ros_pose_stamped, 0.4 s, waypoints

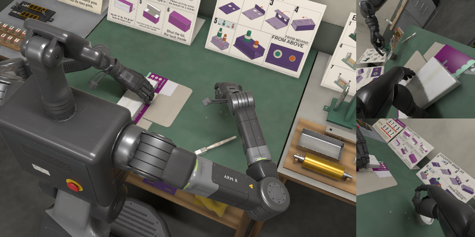R 471 -257 901, 14 14 -98, 88 44 19, 0, tips 32 78 95, 29 110 121, 5 40 64, -10 38 59, -22 37 54. L 421 71 828, 26 -1 -97, 4 100 0, 96, tips 15 12 123, 21 -106 124, 4 -106 126, -13 -107 122, -28 -104 102. Base. Camera -380 -461 1976, 54 24 -81, 42 -91 1
right_pose: {position: {x: 0.4707, y: -0.2573, z: 0.9010}, orientation: {x: 0.518, y: 0.849, z: 0.098, w: 0.021}}
right_gripper: {position: 0.0000}
right_thumb: {thumb_x: 0.0323, thumb_y: 0.0780, thumb_z: 0.0946}
right_index: {index_x: 0.0288, index_y: 0.1099, index_z: 0.1215}
right_middle: {middle_x: 0.0054, middle_y: 0.0404, middle_z: 0.0642}
right_ring: {ring_x: -0.0099, ring_y: 0.0375, ring_z: 0.0587}
right_little: {little_x: -0.0223, little_y: 0.0371, little_z: 0.0542}
left_pose: {position: {x: 0.4215, y: 0.0706, z: 0.8276}, orientation: {x: 0.019, y: 0.991, z: -0.004, w: 0.131}}
left_gripper: {position: 0.0960}
left_thumb: {thumb_x: 0.0150, thumb_y: 0.0121, thumb_z: 0.1227}
left_index: {index_x: 0.0214, index_y: -0.1059, index_z: 0.1239}
left_middle: {middle_x: 0.0040, middle_y: -0.1062, middle_z: 0.1257}
left_ring: {ring_x: -0.0128, ring_y: -0.1069, ring_z: 0.1217}
left_little: {little_x: -0.0279, little_y: -0.1043, little_z: 0.1022}
base: {forward: 0.0000, left: 0.0000, turn_left: 0.000}

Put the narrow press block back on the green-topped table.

right_pose: {position: {x: 0.4708, y: -0.2574, z: 0.9008}, orientation: {x: 0.518, y: 0.850, z: 0.098, w: 0.022}}
right_thumb: {thumb_x: 0.0327, thumb_y: 0.0781, thumb_z: 0.0953}
right_index: {index_x: 0.0286, index_y: 0.1092, index_z: 0.1215}
right_middle: {middle_x: 0.0054, middle_y: 0.0404, middle_z: 0.0641}
right_ring: {ring_x: -0.0098, ring_y: 0.0379, ring_z: 0.0591}
right_little: {little_x: -0.0222, little_y: 0.0371, little_z: 0.0540}
left_pose: {position: {x: 0.4216, y: 0.0705, z: 0.8279}, orientation: {x: 0.019, y: 0.991, z: -0.004, w: 0.131}}
left_gripper: {position: 0.0678}
left_thumb: {thumb_x: 0.0151, thumb_y: -0.0019, thumb_z: 0.1244}
left_index: {index_x: 0.0213, index_y: -0.0953, index_z: 0.1257}
left_middle: {middle_x: 0.0041, middle_y: -0.0900, middle_z: 0.1257}
left_ring: {ring_x: -0.0127, ring_y: -0.0902, ring_z: 0.1218}
left_little: {little_x: -0.0279, little_y: -0.0927, little_z: 0.1083}
